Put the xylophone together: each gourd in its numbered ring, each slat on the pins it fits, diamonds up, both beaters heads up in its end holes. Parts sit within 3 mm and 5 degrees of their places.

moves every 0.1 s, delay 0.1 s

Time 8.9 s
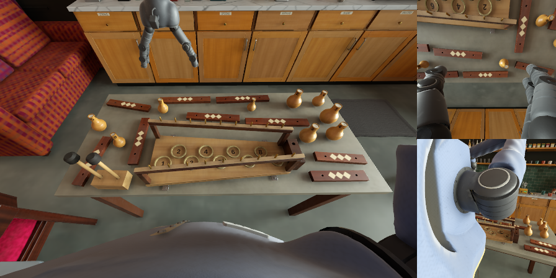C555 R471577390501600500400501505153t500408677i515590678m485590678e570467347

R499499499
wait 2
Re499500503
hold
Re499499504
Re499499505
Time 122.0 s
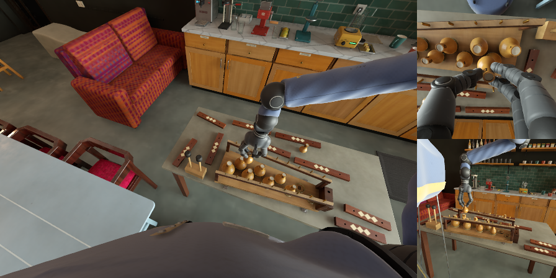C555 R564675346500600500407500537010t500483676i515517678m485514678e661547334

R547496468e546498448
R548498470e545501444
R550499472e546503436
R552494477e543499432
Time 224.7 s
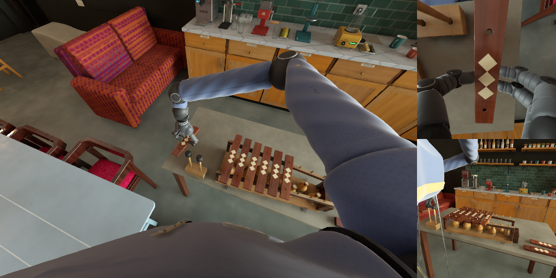C555 R473699388500600501413500550037t500470658i515529660m485529659e573573372

R546477513499499499500
R544485513499498500500
R534492510
R526496507e521495496
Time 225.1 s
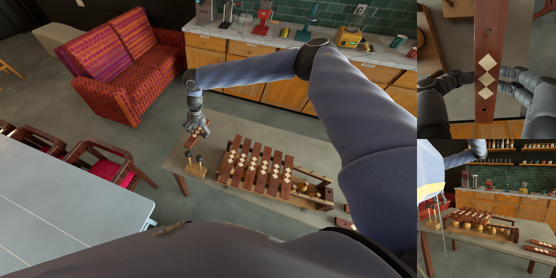C555 R493689394500600500412500548037t500470658i515529660m485529659e593565371

R524498506500499499500e519494496
R531498506e525495494
R542497505e534495491
R552496503500499500500e543495487
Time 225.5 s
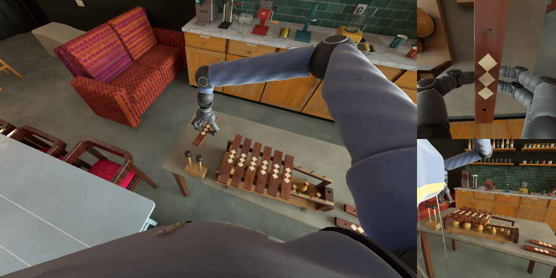C555 R503688397500600500412500547037t500470658i515529660m485529659e600563369

R557497498e549495483
R557497493500499500500e549494481
R554497486500499499500
R551496480500498499500
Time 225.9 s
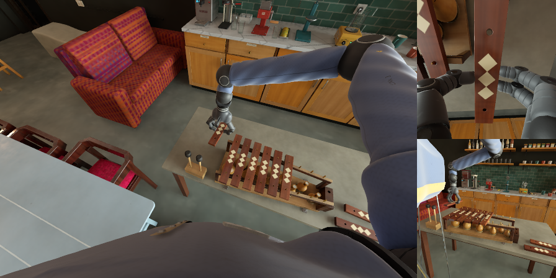C555 R526687396500600500411500546037t500470658i515529660m485529659e619560362

R550496474
R548497469500498500500e548495471
R546497465e545494470
R544497463499499499500
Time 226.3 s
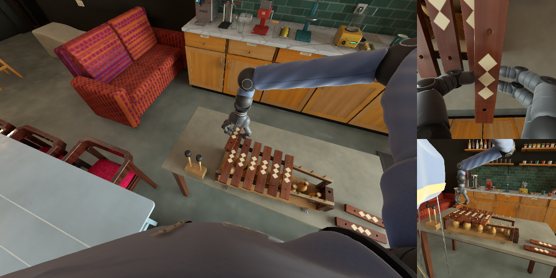C555 R549686385500600500410500543037t500470658i515529660m485529659e645557348

R543498462499499499500
R543498462
R543497461500498500500e542496460
R543497461
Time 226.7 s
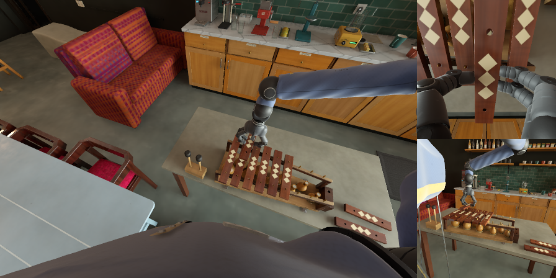C555 R568686369500600500409500542037t500470658i515529660m485529659e662556333

R542496462
R543497461499499499500
R543497462499498499500e537498450
R542497462e537497446
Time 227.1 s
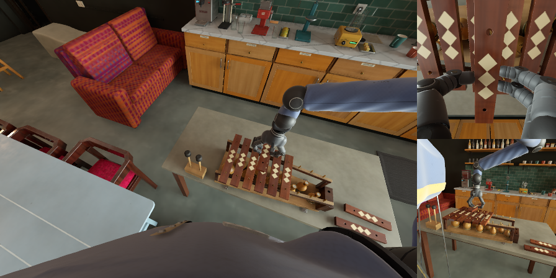C555 R586685354500600500408500540037t500470658i515529660m485529659e678555313

R543497462e535497442
R543497461500499499500e533500438
R543497461500498499500e530500435
R542498462e527501433
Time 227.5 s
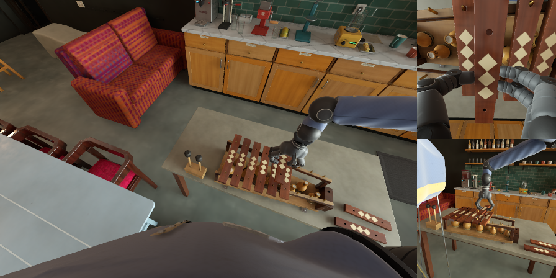C555 R604685338500600500408500538037t500470658i515529660m485529659e692555288

R536498467499499500500e522500439
R529500473e516501449
R518505483e510501468
R509510491
